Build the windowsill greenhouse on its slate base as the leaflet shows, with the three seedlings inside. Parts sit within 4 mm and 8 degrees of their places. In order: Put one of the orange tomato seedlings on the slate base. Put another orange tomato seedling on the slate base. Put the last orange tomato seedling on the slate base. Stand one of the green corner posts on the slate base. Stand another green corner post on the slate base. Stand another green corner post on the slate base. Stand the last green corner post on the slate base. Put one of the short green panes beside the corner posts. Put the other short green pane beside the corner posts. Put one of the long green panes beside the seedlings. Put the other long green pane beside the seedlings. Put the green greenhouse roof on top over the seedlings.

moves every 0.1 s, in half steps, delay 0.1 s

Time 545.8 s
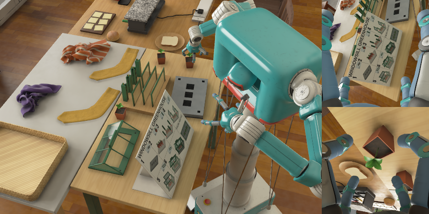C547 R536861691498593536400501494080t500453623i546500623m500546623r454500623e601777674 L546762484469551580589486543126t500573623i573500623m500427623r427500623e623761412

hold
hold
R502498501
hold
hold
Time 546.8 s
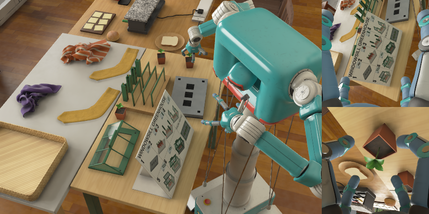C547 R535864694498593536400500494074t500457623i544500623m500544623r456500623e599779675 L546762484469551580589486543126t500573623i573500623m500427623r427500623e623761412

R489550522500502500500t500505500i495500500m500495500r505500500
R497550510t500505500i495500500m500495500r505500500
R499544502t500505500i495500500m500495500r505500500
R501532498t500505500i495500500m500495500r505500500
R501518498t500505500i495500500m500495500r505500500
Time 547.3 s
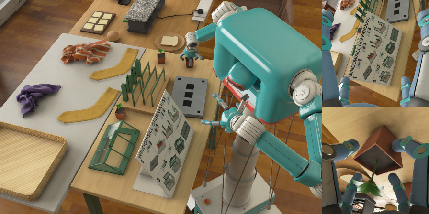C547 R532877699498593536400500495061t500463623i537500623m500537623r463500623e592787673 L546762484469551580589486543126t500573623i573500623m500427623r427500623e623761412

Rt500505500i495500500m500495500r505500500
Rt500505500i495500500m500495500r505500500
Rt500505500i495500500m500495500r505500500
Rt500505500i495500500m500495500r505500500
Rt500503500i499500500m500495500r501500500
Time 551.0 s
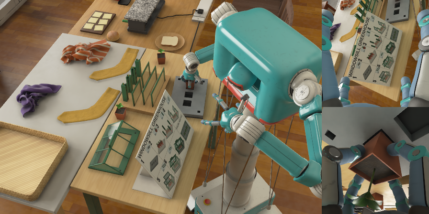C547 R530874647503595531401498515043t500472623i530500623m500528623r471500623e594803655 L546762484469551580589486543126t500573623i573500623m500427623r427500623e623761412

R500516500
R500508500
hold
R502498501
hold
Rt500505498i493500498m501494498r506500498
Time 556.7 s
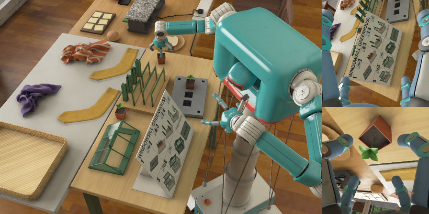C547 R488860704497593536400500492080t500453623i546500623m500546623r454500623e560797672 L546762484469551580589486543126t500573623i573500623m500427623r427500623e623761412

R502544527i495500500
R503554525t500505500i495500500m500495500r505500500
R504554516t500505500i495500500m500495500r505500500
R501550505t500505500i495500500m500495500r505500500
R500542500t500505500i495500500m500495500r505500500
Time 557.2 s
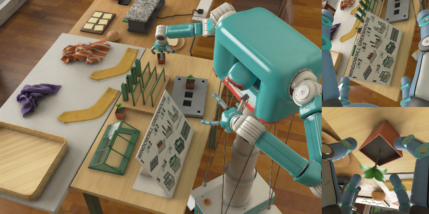C547 R489872710497593536400500492067t500460623i541500624m500540623r460500623e556799670 L546762484469551580589486543126t500573623i573500623m500427623r427500623e623761412

R500532500500502500500t500506500i494500500m500495500r505500500
R502516501t500506500i494500500m500495500r505500500
R500504500t500506500i494500500m500495500r505500500
Rt500506500i494500500m500495500r505500500
Rt500506500i494500500m500495500r505500500
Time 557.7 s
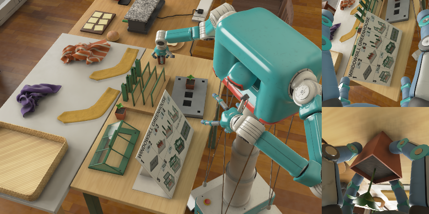C547 R489880710498593536400500493052t500468623i533500624m500534623r466500623e552801667 L546762484469551580589486543126t500573623i573500623m500427623r427500623e623761412

Rt500506500i494500500m500495500r505500500
Rt500501500i499500500m500495500r501500500
R502492501t500503499i495500499m500497499r504500499
R502472501t500506497i490500496m500492497r509500497
R500448500t500508497i489500496m500491497r510500497
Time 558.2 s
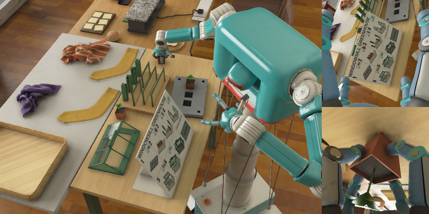C547 R489880710498593536400500493044t500472624i530500624m500530624r469500624e553801667 L546762484469551580589486543126t500573623i573500623m500427623r427500623e623761412

R499420497
R502400497498502499500
R501392494498504499500
R501390491500504500500
R499392486500504500500
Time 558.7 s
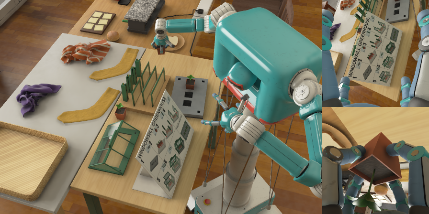C547 R489858709498594535400500495042t500473623i529500623m500529623r470500623e559795674 L546762484469551580589486543126t500573623i573500623m500427623r427500623e623761412

R498394480500504500500
R499396471500504500500
R498402461500504500500
R495416443500506500500e484478514
R493436423e478464521
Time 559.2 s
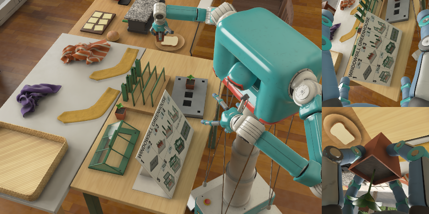C547 R489829702499593536400500498042t500473623i529500623m500529623r470500623e561787680 L546762484469551580589486543126t500573623i573500623m500427623r427500623e623761412

R491472408498504499500e474456524
R490506400498506499500e466462517
R498528400498506499500e462466512
R506536398498504499500e460470508
R520540402500506500500e460476504
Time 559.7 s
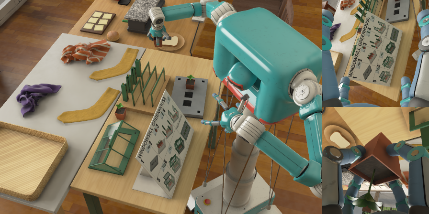C547 R487824677501593536400500503042t500473623i529500623m500529623r470500623e553777685 L546762484469551580589486543126t500573623i573500623m500427623r427500623e623761412

R531540407500506500500e461478502
R545540415498506499500e473494498
R557540422497506501500e492520490
R568540431497506501500e502524489
R576538436e503522490
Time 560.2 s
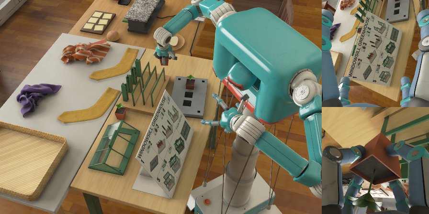C547 R496836652503593536400500508042t500473623i529500623m500529623r470500623e544775684 L546762484469551580589486543126t500573623i573500623m500427623r427500623e623761412

R581536444500504500500e513532487
R583538448500506500500e525544482
R580546450
R572556455498504499500
R559574465498504499500
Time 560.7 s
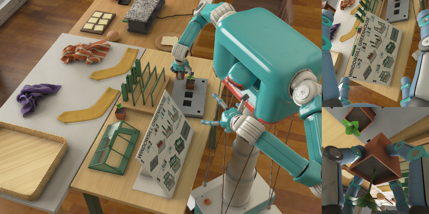C547 R518848636504593536401500512042t500473623i529500623m500529623r470500623e549785680 L546762484469551580589486543126t500573623i573500623m500427623r427500623e623761412

R541584476500504500500
R523572486
R509552494498502499500
R503528499
hold
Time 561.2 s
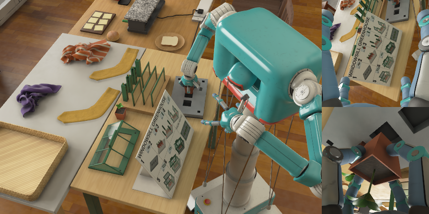C547 R528867630505593535401500515042t500473623i529500623m500529623r470500623e556796673 L546762484469551580589486543126t500573623i573500623m500427623r427500623e623761412

hold
hold
R499504502497500505500
R496512502495500509500
R499512502496500507500
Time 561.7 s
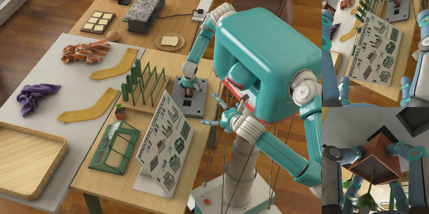C547 R528870630504594533401498515042t500473623i529500623m500529623r470500623e557796673 L546762484469551580589486543126t500573623i573500623m500427623r427500623e623761412

R500510500
R500518500
R500526500
R500524500
R500516500
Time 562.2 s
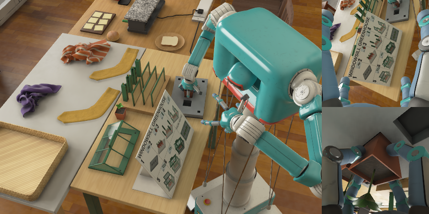C547 R528876630502595532401496515042t500473623i529500623m500529623r470500623e558797672 L546762484469551580589486543126t500573623i573500623m500427623r427500623e623761412

R500508500
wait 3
Rt500503499i495500499m500495499r504500499
Rt500501500i499500500m500499500r501500500
Rt500498500i502500500m500502500r498500500
Rt500497500i503500500m500503500r497500500
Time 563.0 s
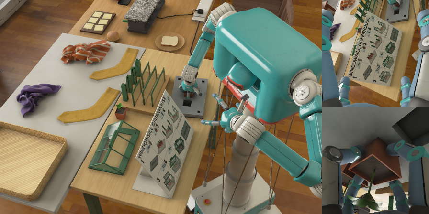C547 R528878630501595532401496515043t500473623i529500624m500529623r470500623e558798671 L546762484469551580589486543126t500573623i573500623m500427623r427500623e623761412

Rt500496500i504500500m500504500r496500500
Rt500496500m500504500r496500500
Rm500502500
hold
hold
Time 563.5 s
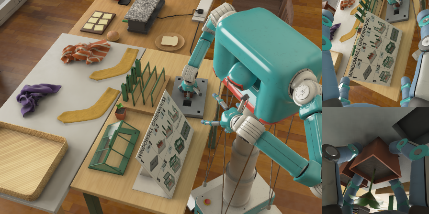C547 R528877630501595532401496515053t500468623i534500624m500534623r465500623e558798671 L546762484469551580589486543126t500573623i573500623m500427623r427500623e623761412

hold
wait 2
R502472501t500492500i508500500m500507500r492500500
R500442500t500486500i513500500m500513500r487500500
R497418498500494500500e484470523
R489406495501486498500i508500499e471468525
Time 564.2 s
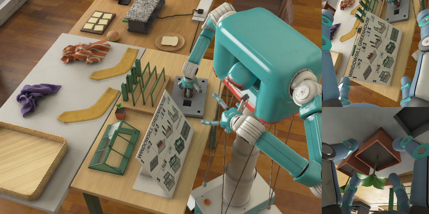C547 R527869630501595532401496515070t500458624i541500624m500541624r457500624e558796673 L546762484469551580589486543126t500573623i573500623m500427623r427500623e623761412

R464420485503476499500r497500499e452482510
R435440472502468501500r500500499
R420462466503464499500r501500500
R416478465503462499500
R419486467500462500500
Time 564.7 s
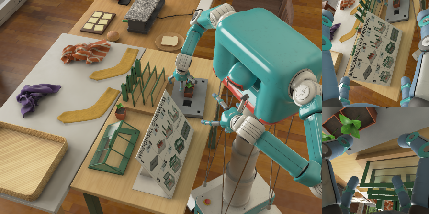C547 R512853624493594533401497487080t500454623i547500623m500547623r453500623e543792674 L546762484469551580589486543126t500573623i573500623m500427623r427500623e623761412

R421486468500462500500
R424486468502464501500
R427486470502464501500
R427486470502462501500
R429488471500464500500
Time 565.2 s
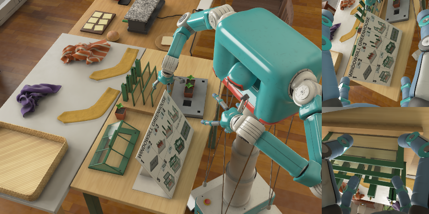C547 R490850615481594529412497453080t500454623i547500623m500547623r453500623e526791667 L546762484469551580589486543126t500573623i573500623m500427623r427500623e623761412

R429488471500464500500
R427486470502464501500
R427486470502464501500
R427486470500462500500
R424484470500462500500
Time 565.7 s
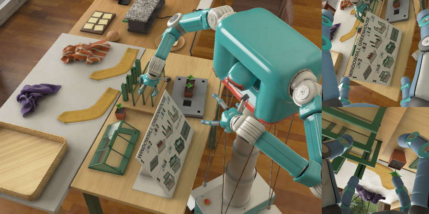C547 R469847606472594522433498426080t500454623i547500623m500547623r453500623e513787661 L546762484469551580589486543126t500573623i573500623m500427623r427500623e623761412

R423486469502464501500
R422494467502464501500
R422506467500462500500
R431534472500464500500
R444560477502466501500
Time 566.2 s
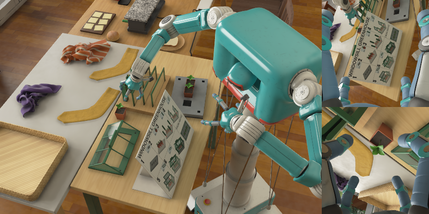C547 R447847597467594512463499407080t500453623i547500623m500547623r453500623e503784652 L546762484469551580589486543126t500573623i573500623m500427623r427500623e623761412

R468562487502472501500
R489548495499482502500
R500528500499492502500
hold
hold
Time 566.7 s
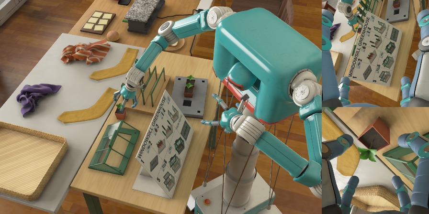C547 R441860595465593507481500402080t500453623i547500623m500547623r453500623e502788646 L546762484469551580589486543126t500573623i573500623m500427623r427500623e623761412

R500496500500500500500
hold
R499498502t500504500i496500500m500496500r504500500
R490512505500502500500t500505500i495500500r505500500
R479528508500504500500i495500500m500495500r505500500
R472542511500504500500t500505500i495500500m500495500r505500500
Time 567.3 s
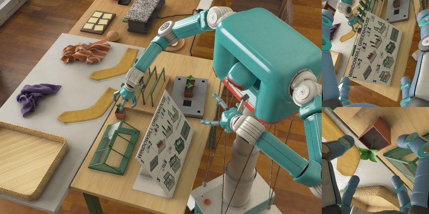C547 R440861595465593507480500402075t500456623i545500623m500545623r456500623e502788645 L546762484469551580589486543126t500573623i573500623m500427623r427500623e623761412

R472552511500504500500t500505500i495500500m500495500r505500500
R483554508500504500500t500505500i495500500m500495500r505500500
R495550504t500505500i495500500m500495500r505500500
R500542500t500506500i495500500m500495500r505500500
R500532500t500506500i495500500m500494500r505500500
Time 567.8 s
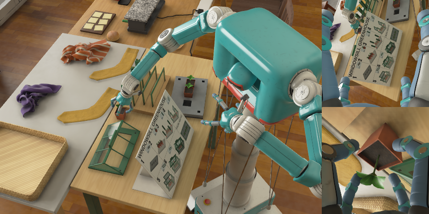C547 R435876597466594508477500403062t500463624i538500623m500538624r462500623e502793636 L546762484469551580589486543126t500573623i573500623m500427623r427500623e623761412

R502518501t500506500i495500500m500494500r505500500
R502504501t500506500i495500500m500494500r505500500
Rt500506500i495500500m500494500r505500500
Rt500506500i495500500m500494500r505500500
Rt500501500i498500500m500497500r503500500
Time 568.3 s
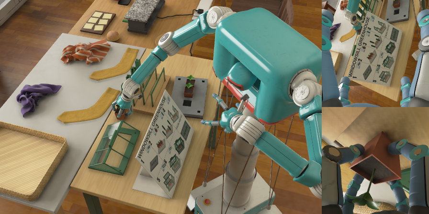C547 R434880597465593508477500403045t500472624i532500623m500531624r468500623e502795633 L546762484469551580589486543126t500573623i573500623m500427623r427500623e623761412

Rt500504498i495500499m500494498r506500498
R502492501t500507497i491500497m500490496r510500497
R502472501500504500500r509500497
R502446501500508500500
R504418500500514500500
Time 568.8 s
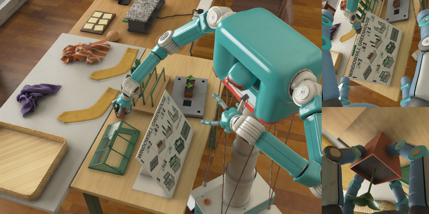C547 R434877597466593509475500403042t500473623i530500623m500529623r471500623e502795635 L546762484469551580589486543126t500573623i573500623m500427623r427500623e623761412

R508398502500522500500
R513392506500528500500e488460535
R520392510500530500500
R529394513500532500500
R544404520498534499500
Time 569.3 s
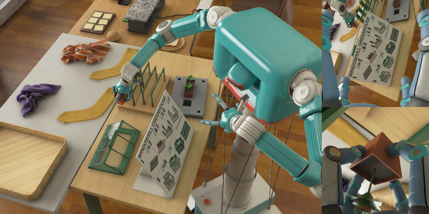C547 R438849599468593517453500412042t500473623i530500623m500529623r471500623e499785644 L546762484469551580589486543126t500573623i573500623m500427623r427500623e623761412

R563426531498536499500
R581450540501536498500
R592482542501536498500
R594508541500538500500
R596520538500538500500
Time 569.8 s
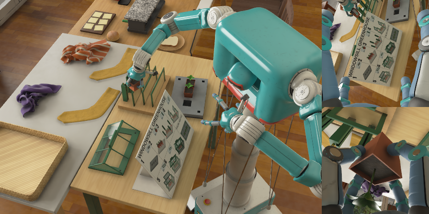C547 R458836609476593526426500433042t500473623i530500623m500529623r471500623e505781657 L546762484469551580589486543126t500573623i573500623m500427623r427500623e623761412

R597522533501538498500
R599524525501538498500
R603524519498538499500e548522522
R605524512498536499500e534508521
R605524505500536500500e516494517
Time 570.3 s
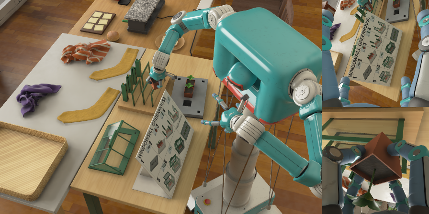C547 R486842616487593533407500463042t500473623i530500623m500529623r471500623e518786665 L546762484469551580589486543126t500573623i573500623m500427623r427500623e623761412

R603522500501536498500e506496509
R604524495501536498500e520516503
R602532494500534500500
R594544492498532499500
R577564493498532499500
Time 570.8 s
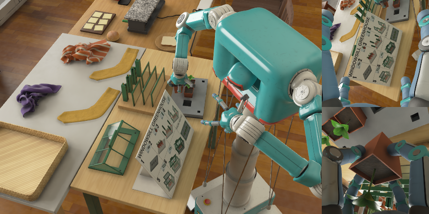C547 R515851615498593536400500495042t500473623i530500623m500529623r471500623e525790667 L546762484469551580589486543126t500573623i573500623m500427623r427500623e623761412

R554578496500528500500
R530572497500520500500m501492498
R510554499500514500500
R502528501
R502508501
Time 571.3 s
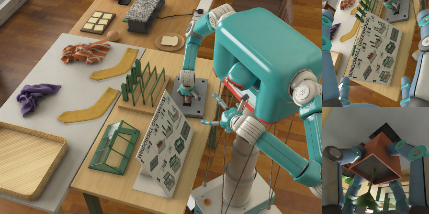C547 R525869614506593536401500516043t500473623i530500623m500529623r471500623e536800664 L546762484469551580589486543126t500573623i573500623m500427623r427500623e623761412

hold
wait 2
Rm501491498r507499498
R498496499i492499497m501491498r507499498
Ri492499497m501491498r507499498
Rm501491498r507499498
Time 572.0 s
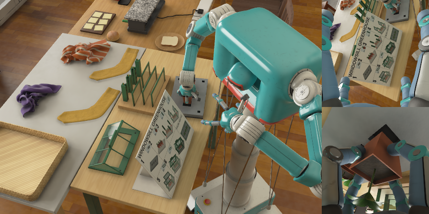C547 R525869614505593535401500516042t500473623i530500623m500529623r471500623e537800664 L546762484469551580589486543126t500573623i573500623m500427623r427500623e623761412

Ri492499498m501492498r507499498
Ri492499498m501491497r507499498
Ri492499498m501491497r507499498
R500502500497500501500i491499498m501491497r507499498
R500510500496500502500i491499498m501492498r507499498
R499512502496500502500i491499498m501492498r507499498
R500512500i492499497m501492497r507499498
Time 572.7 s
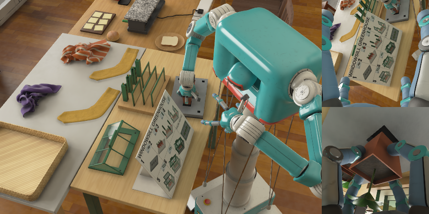C547 R525870614505594534401499516042t500473623i530500623m500529623r471500623e537800664 L546762484469551580589486543126t500573623i573500623m500427623r427500623e623761412

R500514500499500502500i491499497m501491497r507499498
R500522500i491499497m502491497r507499498
R500524500m502492498
R500520500m502492498
R500514500m502492498
